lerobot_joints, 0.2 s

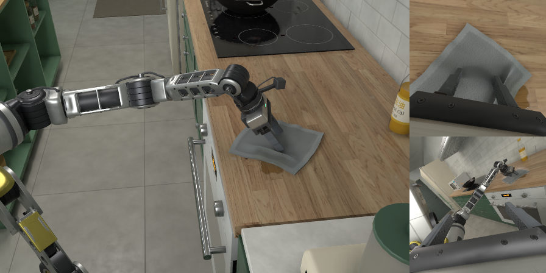R joints 89 54 -45 105 -31 61 -12, 351 -88 1153, -9 99 -12, 93 4 -35, 110. L joints 93 51 -63 46 -125 80 23, 614 567 928, 49 32 -81, 55 -83 0, 64. Torso joints 219. Camera 1020 -247 1616, -50 62 -61, 78 62 -1
{"right_j1.pos": 88.5, "right_j2.pos": 54.2, "right_j3.pos": -44.9, "right_j4.pos": 105.1, "right_j5.pos": -30.7, "right_j6.pos": 61.3, "right_j7.pos": -11.8, "right_grip.pos": 100, "left_j1.pos": 93.2, "left_j2.pos": 50.9, "left_j3.pos": -62.5, "left_j4.pos": 46.1, "left_j5.pos": -124.9, "left_j6.pos": 79.9, "left_j7.pos": 23.2, "left_grip.pos": 58, "t1.pos": 218.9}

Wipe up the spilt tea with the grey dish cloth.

{"right_j1.pos": 88.6, "right_j2.pos": 54.1, "right_j3.pos": -45.0, "right_j4.pos": 104.9, "right_j5.pos": -30.7, "right_j6.pos": 61.4, "right_j7.pos": -11.8, "right_grip.pos": 100, "left_j1.pos": 93.5, "left_j2.pos": 45.9, "left_j3.pos": -62.4, "left_j4.pos": 42.0, "left_j5.pos": -123.7, "left_j6.pos": 77.5, "left_j7.pos": 19.5, "left_grip.pos": 58, "t1.pos": 218.7}
